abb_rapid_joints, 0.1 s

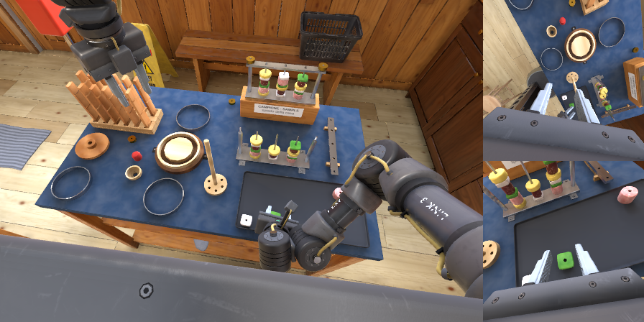R joints 60 3 -145 112 46 -106 -73, 372 -76 64, 70 -11 -71, -15 -99 0, 46. L joints 134 36 -127 118 -66 26 -142, 466 280 421, 0 0 -100, 78 -62 0, 44. Torso joints 874. Base. Head 7 58. Camera 119 9 756, 53 6 -85, 12 -99 0
T_ROB_R: MoveAbsJ [59.8,2.8,-145.4,111.8,46.0,-106.0,-73.4], vmax, fine, tool0;
T_ROB_R: g_MoveTo 45.8;
T_ROB_L: MoveAbsJ [133.8,35.8,-127.1,117.9,-66.2,26.4,-142.3], vmax, fine, tool0;
T_ROB_L: g_MoveTo 44.3;
Set_torso [874.4];
Set_base [0.0,0.0,0.0];
Set_head [7.0,58.0];

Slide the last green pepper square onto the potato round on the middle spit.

T_ROB_R: MoveAbsJ [57.8,3.6,-143.8,109.7,43.9,-104.5,-73.2], vmax, fine, tool0;
T_ROB_L: MoveAbsJ [133.9,35.7,-127.0,117.8,-66.3,26.5,-142.3], vmax, fine, tool0;
Set_torso [873.5];
Set_head [6.9,58.0];
